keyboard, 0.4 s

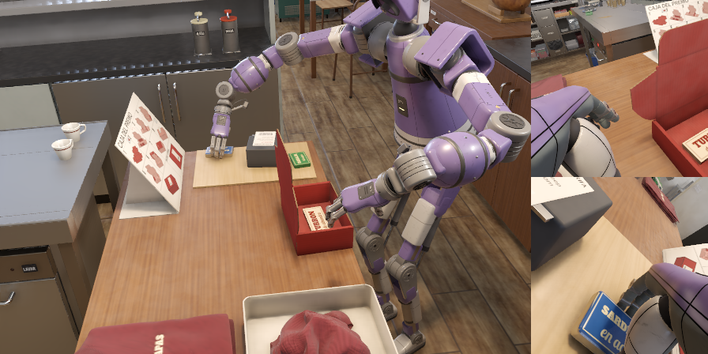R -222 919 1735, -21 98 1, -5 0 -100, 55, tips 15 10 124, 20 80 125, 4 81 126, -12 79 122. L 173 726 1018, 0 91 42, 100 0 -1, 96, tips 15 12 123, 21 -106 124, 4 -106 126, -13 -107 122. Base. Camera 1764, -3 52 86, 100 6 0

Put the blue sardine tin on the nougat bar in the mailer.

R> r5 x18 thumb 1 19 -4 index 0 -13 -2 middle 1 -8 -1 ring 0 -1 -1
